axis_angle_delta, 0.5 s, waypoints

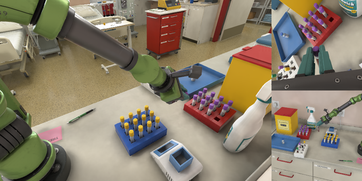R 495 -83 168, 72 1 -69, -38 -82 -42, 15. Camera 184 -331 477, 37 70 -61, 86 -50 -5

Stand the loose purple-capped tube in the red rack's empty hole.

position: 8.1 -6.3 -1.6; rotation: -0.70 -0.60 0.40 33.6; gripper: 1.1
